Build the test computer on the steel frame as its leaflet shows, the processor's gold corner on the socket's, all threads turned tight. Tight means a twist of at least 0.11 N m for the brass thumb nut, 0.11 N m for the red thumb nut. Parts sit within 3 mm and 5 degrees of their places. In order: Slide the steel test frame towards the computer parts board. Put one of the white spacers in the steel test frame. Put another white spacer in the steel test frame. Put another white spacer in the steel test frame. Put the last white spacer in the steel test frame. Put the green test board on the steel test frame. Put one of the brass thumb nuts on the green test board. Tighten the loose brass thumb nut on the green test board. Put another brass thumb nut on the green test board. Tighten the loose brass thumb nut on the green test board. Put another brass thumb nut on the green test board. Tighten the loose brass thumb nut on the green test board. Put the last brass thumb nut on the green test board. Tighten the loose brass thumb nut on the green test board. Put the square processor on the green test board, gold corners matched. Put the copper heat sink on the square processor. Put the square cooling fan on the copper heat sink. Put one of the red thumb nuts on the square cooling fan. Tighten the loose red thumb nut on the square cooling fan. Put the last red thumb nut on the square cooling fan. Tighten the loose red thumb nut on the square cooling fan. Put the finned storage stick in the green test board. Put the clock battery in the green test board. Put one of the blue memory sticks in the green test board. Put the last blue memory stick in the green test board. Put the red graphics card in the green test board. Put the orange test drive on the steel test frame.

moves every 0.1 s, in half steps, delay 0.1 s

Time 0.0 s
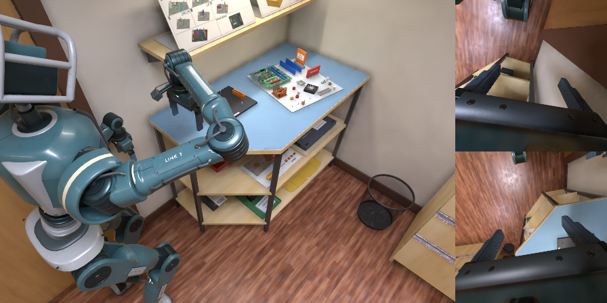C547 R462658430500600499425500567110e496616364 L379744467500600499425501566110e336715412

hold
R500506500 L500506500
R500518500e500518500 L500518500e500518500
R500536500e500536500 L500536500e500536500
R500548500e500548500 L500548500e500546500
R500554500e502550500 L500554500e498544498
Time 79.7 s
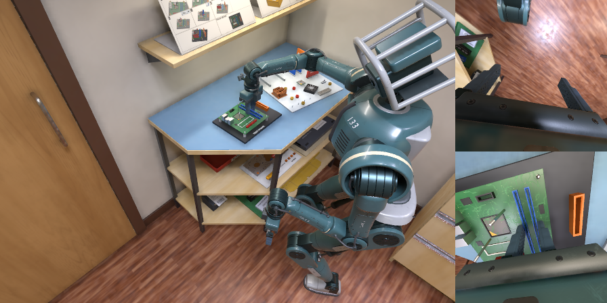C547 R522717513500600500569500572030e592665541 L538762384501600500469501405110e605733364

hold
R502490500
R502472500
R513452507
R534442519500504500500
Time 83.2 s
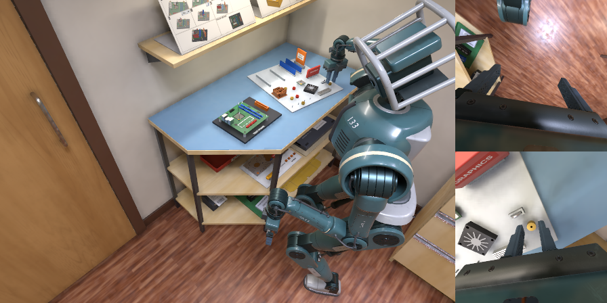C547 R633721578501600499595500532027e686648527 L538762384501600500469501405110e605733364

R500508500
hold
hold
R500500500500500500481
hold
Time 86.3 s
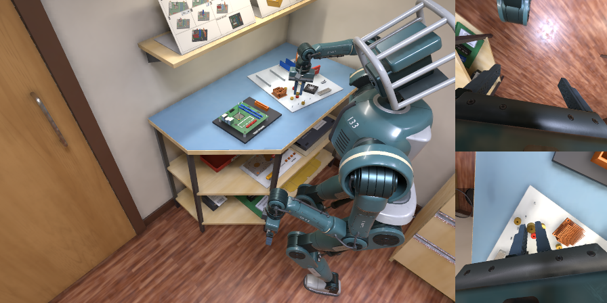C547 R579708535501600500401501512016e655654547 L538762384501600500469500405110e605733364

R440500453500410500500
R440500453500412502500e421512513
R440500453500412500500e422508509
R440498453500410500500
R439498451500410500500
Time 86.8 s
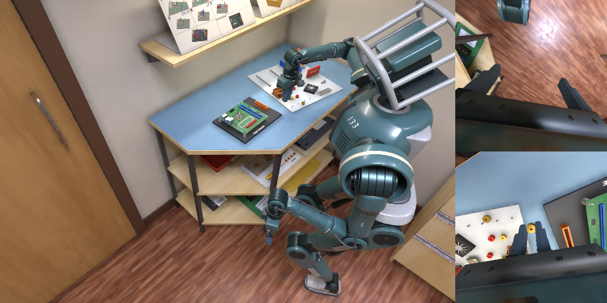C547 R564708523501600500423501436016e635658551 L538762384501600500469500405110e605733364

R440498453500412500500
R442500453500412500500
R442502453500414500500
R448502459500424502500e432502484
R455504464500434500500e447498487
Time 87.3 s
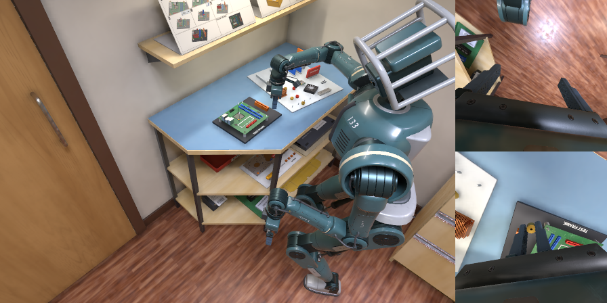C547 R548708511501600500490500400016e614662550 L538762384501600500469500405110e605733364

R463506471500452500500
R472510478500472500500
R485508487
hold
R500500500
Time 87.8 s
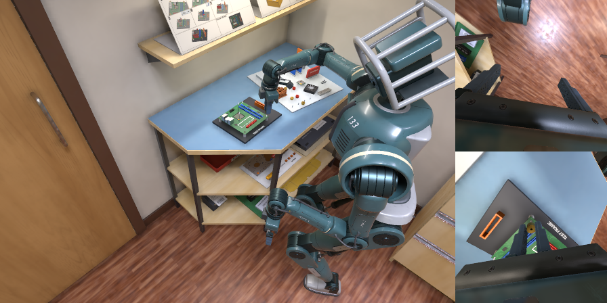C547 R541710505501600501520500402016e603662547 L538762384501600500469501405110e605733364

R500500502498500500500
hold
hold
R500504500502500500500
R500508500
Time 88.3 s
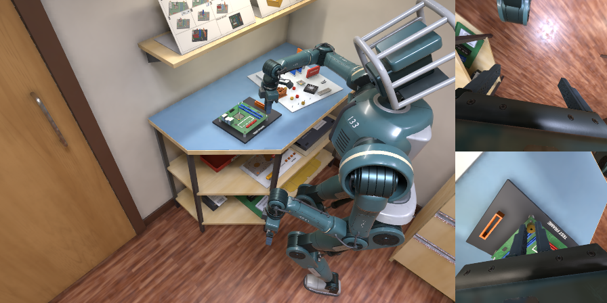C547 R541710505500600500520500402016e603662547 L538762384501600500469501405110e605733364

R502512498
R502516500
R500518500
R500516502500504500500
R498508500500522500500
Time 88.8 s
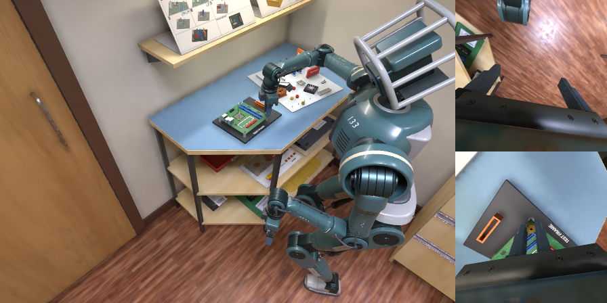C547 R541714505501600500519500402016e604664547 L538762384501600500469501405110e605733364

R498502500500548500500
R496500500500582500500
R496500500500610502500
R498500500500622502500
R498500500500626502500
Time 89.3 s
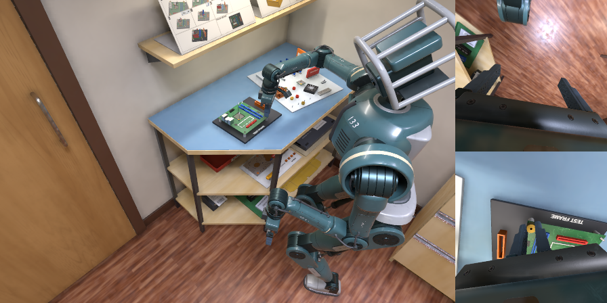C547 R541714505501600500457501410016e603664546 L538762384501600500469501405110e605733364

R498500502500626500500
R498500502500624500500e498496500
R498500502500624502500
R498500502502626502500
R500500502502624500500
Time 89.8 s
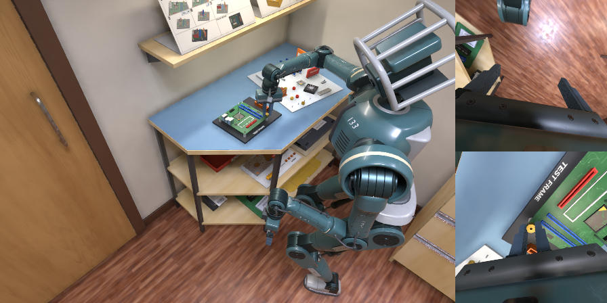C547 R541714505501600500400501509015e603665546 L538762384501600500469501405110e605733364

R500500502500626500500
R500500502500626502500
R500500502502624502500
R500500502502624500500
R500500502500626500500
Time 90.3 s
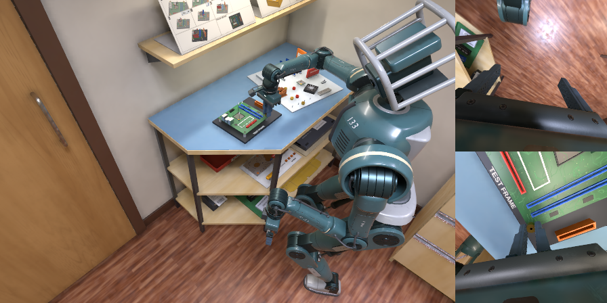C547 R541714505501600500465500594015e603667546 L538762384501600500469501405110e605733364

R500500502500624500500e500498500
R500500502502620500500
R500500502502592500500
R500500500500562500500
R500500500500546500500
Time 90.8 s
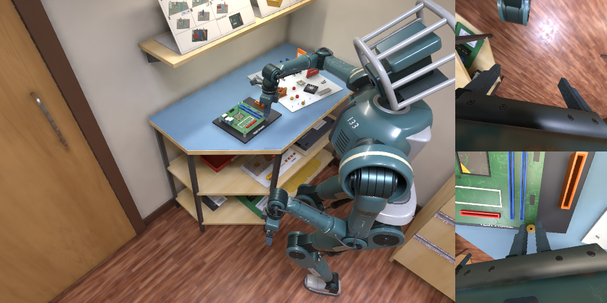C547 R541714505501600500547500588015e603667546 L538762384501600500469501405110e605733364

R500500500500542500500
R500500500500540500500
R500500500500546500500
R500500500502574500500
R500500500502604500500
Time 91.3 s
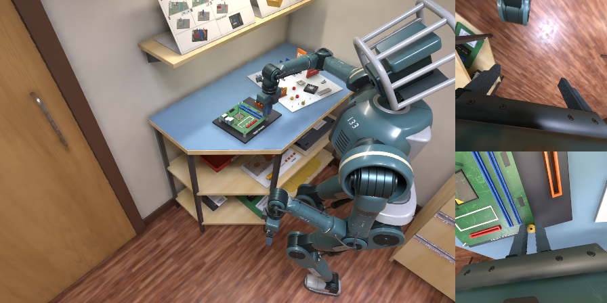C547 R541714505501600500584499554015e603668546 L538762384501600500469501405110e605733364

R500500500500620500500
R500500500500622500500
R500500500500610500500e500498500
R500500500500594502500
R500500500500558502500
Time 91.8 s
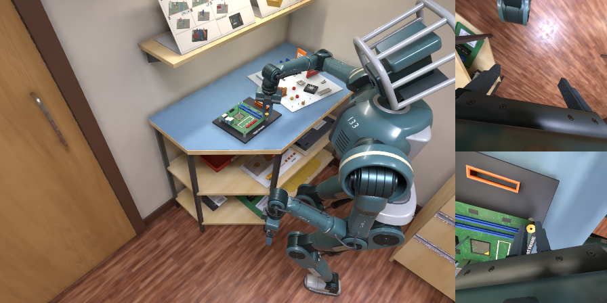C547 R541714505501600500594499467015e603669546 L538762384501600500469501405110e605733364

hold
R498500500500504500500
hold
hold
R500500500500476500510
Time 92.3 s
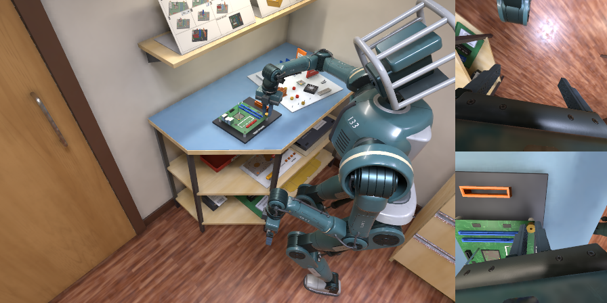C547 R541714505501600500587500451015e603669546 L538762384501600500469501405110e605733364

R500500500500448500508
R500500500500414500500
R500500500500392500500
R500500500500380500500
R500500500500378500500
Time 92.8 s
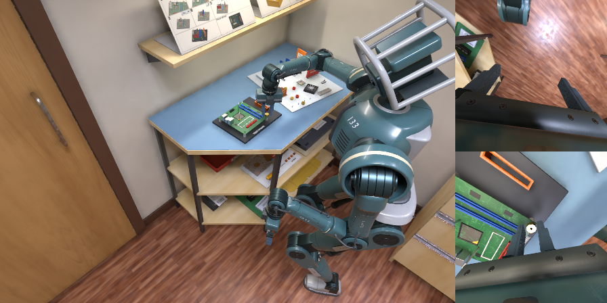C547 R541714505500600500597500525023e603668546 L538762384501600500469501405110e605733364

R500500500500376498500
R500502500500376498500
R500502500500376500500e498490500
R500500500500378500500
R500498500500378500500
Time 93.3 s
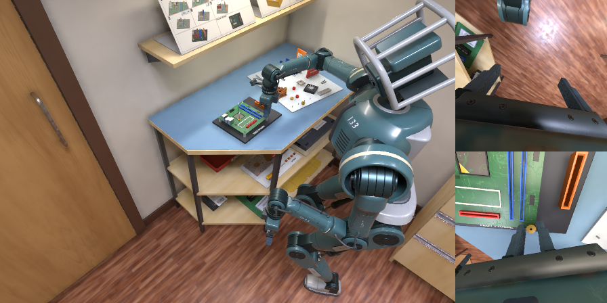C547 R541715505501600500533499594023e603667546 L538762384501600500469501405110e605733364

R500500500500376500500
R500500500500378500500
R500500500500378500500
R500500500500378498500
R500500500500376498500
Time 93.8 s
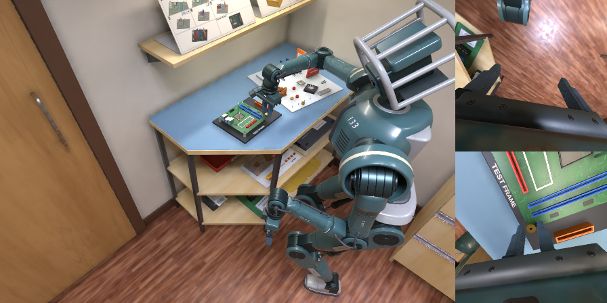C547 R541715505500600501431500572023e603666546 L538762384501600500469501405110e605733364

R500500500500378500500e498490500
R500500500500376500500
R500500500500378500500
R500500500500378498500
R500500502500378498500
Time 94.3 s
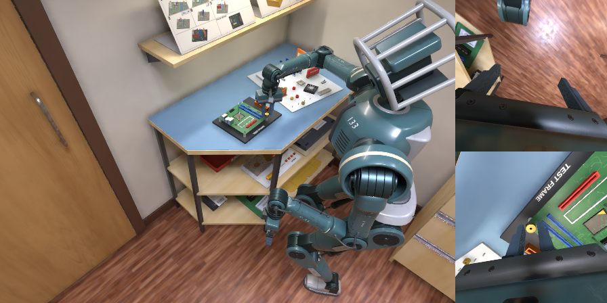C547 R541715505500600501408501461023e603665546 L538762384501600500469501405110e605733364

R500500500500376498500
R500500500500376500500
R500500500500376500500
R500500500500378500500e502490502
R500500500500386498500
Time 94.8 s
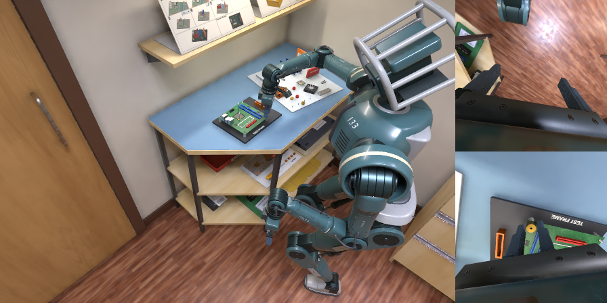C547 R541715505500600501493501400023e603664546 L538762384501600500469501405110e605733364

R500498500500426498500
R500500500
hold
R500500500500500502500
hold
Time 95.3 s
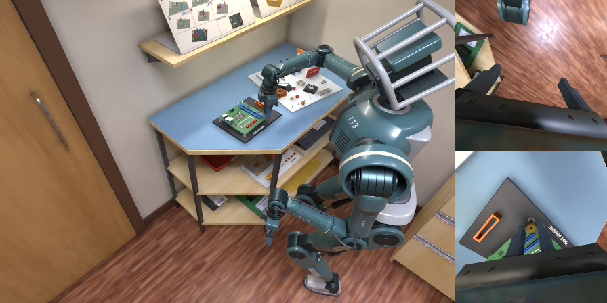C547 R541714505501600501525500403023e603664546 L538762384501600500469501405110e605733364

R500500500500500500500
R500500500500504500485
R500500500500524500500
R500500500500550500500
R500500500500582500500
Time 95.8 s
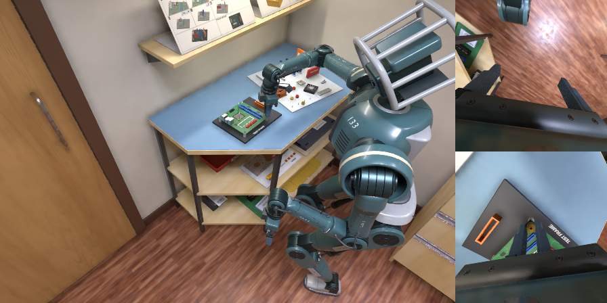C547 R541714505500600501509500400016e603664546 L538762384501600500469501405110e605733364

R500500500500608500500
R500500500500622500500
R500500500500624500500
R500500500500624500500
R500500500500626502500e500496500
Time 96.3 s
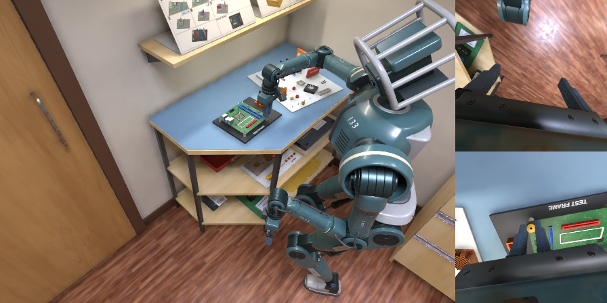C547 R541714505501600500425501433016e603665546 L538762384501600500469501405110e605733364

R500500500500626502500
R500500500500626502500
R500500500500624500500
R500500500500624500500
R500500500500624502500
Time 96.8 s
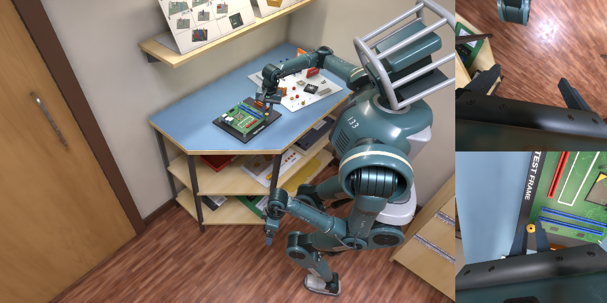C547 R541715505501600500412501548016e603666546 L538762384501600500469501405110e605733364

R500500500500624502500
R498500500500624500500
R498500500500624500500
R498500500500624500500e502498502
R498500500502624502500
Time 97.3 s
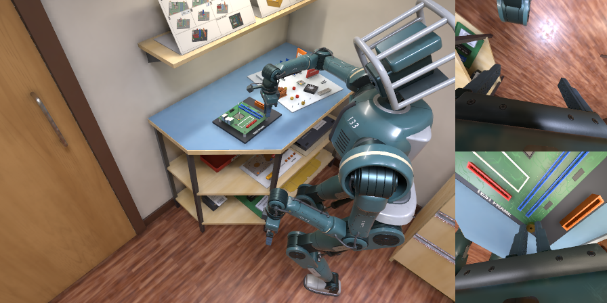C547 R541715505501600500493500600015e603667546 L538762384501600500469501405110e605733364

R498500502502624502500
R498500502500626502500
R498500502500626500500
R498500502500624500500
R498500502502626500500
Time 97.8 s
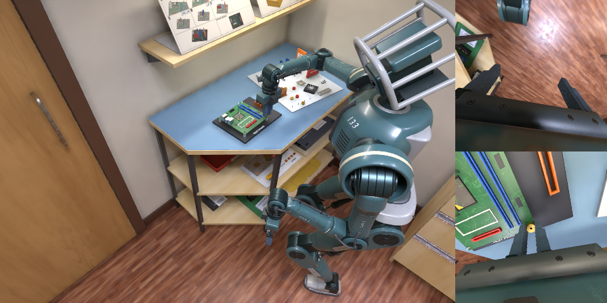C547 R541715505501600500591499541015e603668546 L538762384501600500469501405110e605733364

R500500502502624500500
R500500502502616502500e500498500
R500500502500604502500
R500500502500564500500
R500500502500526500500
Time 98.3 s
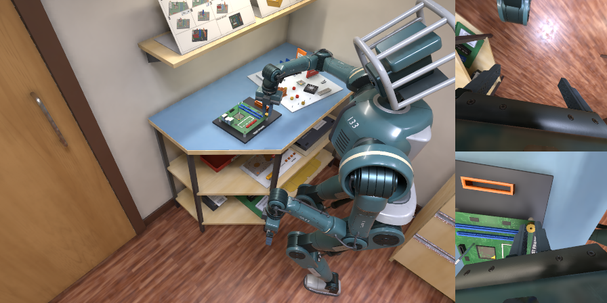C547 R541715505500600500588500453015e603669546 L538762384501600500469501405110e605733364

hold
hold
R500500502500474500510
R500500502500446500508
R500500502500414500500
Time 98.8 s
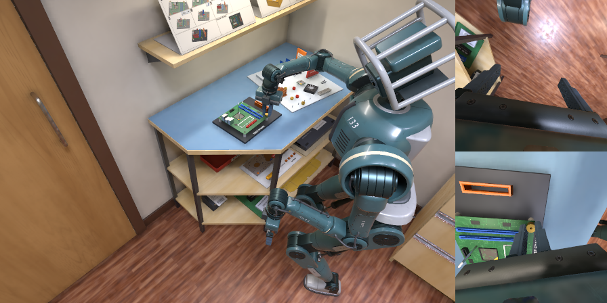C547 R541715505500600500594500466024e603669546 L538762384501600500469501405110e605733364

R500500500500392500500
R500500498500380500500
R500500498500376500500
R500500500500376500500
R500500500500376500500e498492500
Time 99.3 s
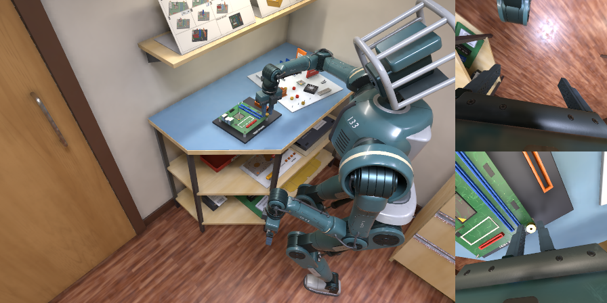C547 R541715505500600500577500563023e603668546 L538762384501600500469501405110e605733364

R500500500502376500500
R500500500502376500500
R500500500500378498500
R500500500500378498500
R500500500500378500500
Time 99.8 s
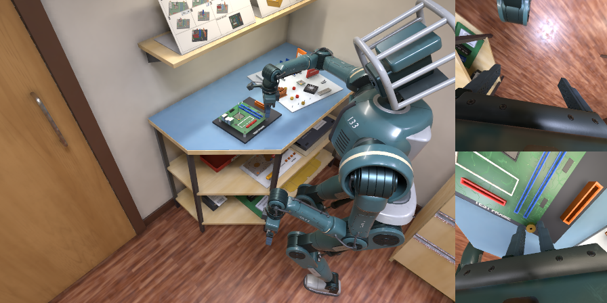C547 R541715505501600500479500598023e603667546 L538762384501600500469501405110e605733364

R500500500500378500500e504490504
R500500500500378500500
R500500500500376500500
R500502500500376498500
R500500502500376498500
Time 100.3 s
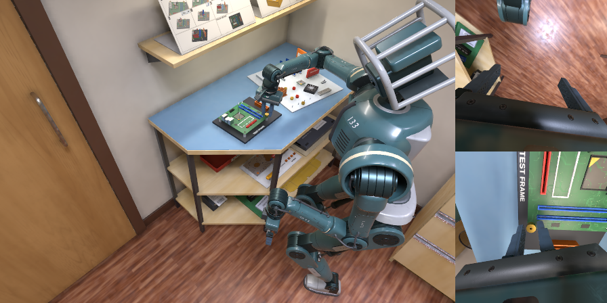C547 R541715505501600501403500526023e603666546 L538762384501600500469501405110e605733364

R500500500500378500500
R500500500500378500500
R500500500500376500500
R500500500500378498500e500488502
R500500500500376498500
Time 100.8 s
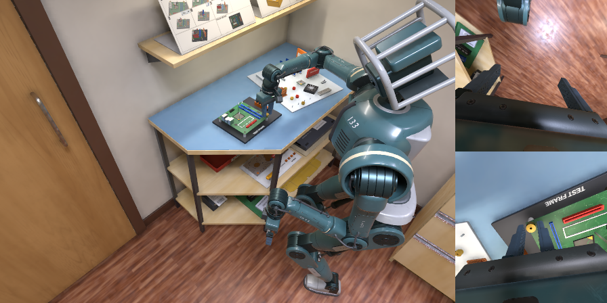C547 R541715505500600500433501426023e603665546 L538762384501600500469501405110e605733364

R500500500500376500500
R500500500500378500500
R500500500500386500500
R500500500500426498500
R500500500500470500500
